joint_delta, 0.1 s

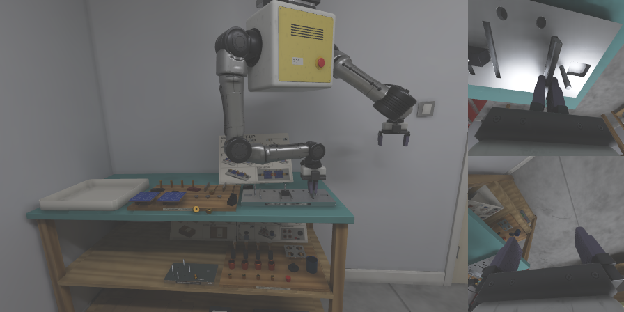R joints -54 0 72 113 51 -90 -11, -119 -560 1038, 1 0 -100, -76 -65 -1, 94. L joints 2 4 -108 95 1 -90 75, -60 -79 879, 0 -1 -100, -55 -83 1, 8. Torso joints 760. Base. Camera -714 638 1228, 87 -45 -20, -47 -88 -4

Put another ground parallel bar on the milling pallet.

L506499493498505505506493 B500500500
